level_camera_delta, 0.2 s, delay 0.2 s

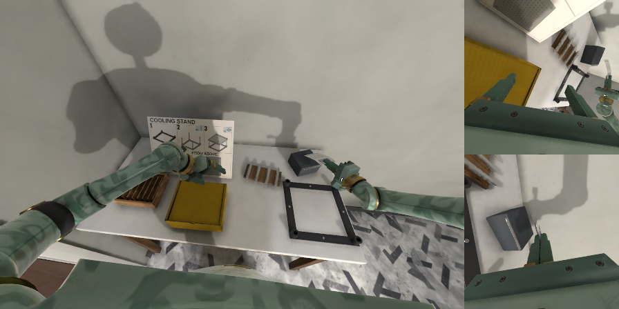R 414 534 422, -25 26 93, -6 -96 25, 0. L -81 524 342, 54 82 18, 82 -56 12, 100. Base. Head 6 49. Camera 702, 0 75 66, 100 0 0

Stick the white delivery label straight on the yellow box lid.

R499499500500500500500 L499500499500500500500 B464534500 E499500
